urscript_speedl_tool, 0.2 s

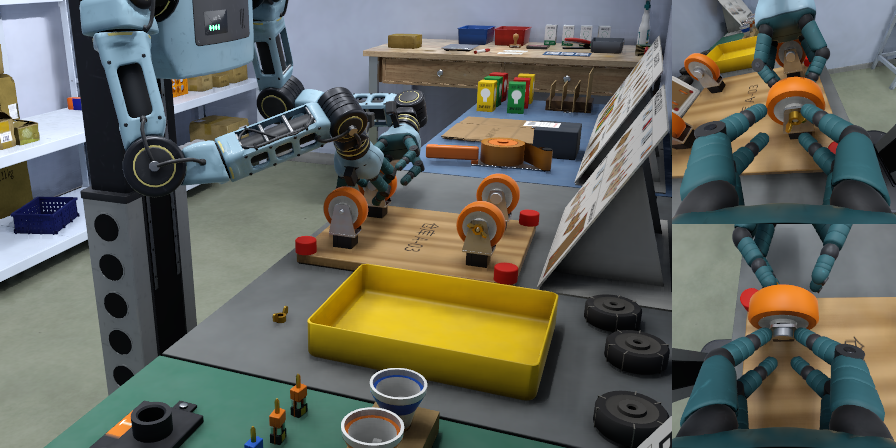R 61 396 1285, 24 77 60, 93 -1 -37, 22, tips 19 -20 132, 19 18 131, -19 15 131, -19 -15 131. L 103 383 1356, -26 40 -88, -91 20 36, 34, tips 19 25 131, 19 -25 131, -19 -25 131, -19 25 131. Base. Camera 1316, 0 34 94, 100 1 0

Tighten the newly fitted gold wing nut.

speedl(in_tool([0.000, 0.000, 0.000, 0.00, 0.00, 0.00]), a=5) # right
rq_move(204) # right
set_thumb([0.000, 0.000, 0.000]) # right
set_index([0.000, 0.017, 0.001]) # right
set_middle([0.000, -0.021, 0.000]) # right
set_ring([0.000, 0.020, 0.000]) # right
speedl(in_tool([0.000, 0.000, 0.000, 0.00, 0.00, 0.00]), a=5) # left
rq_move(211) # left
set_thumb([0.000, 0.000, 0.000]) # left
set_index([0.000, 0.000, 0.000]) # left
set_middle([0.000, 0.000, 0.000]) # left
set_ring([0.000, 0.000, 0.000]) # left
set_base([0.000, 0.000, 0.00])
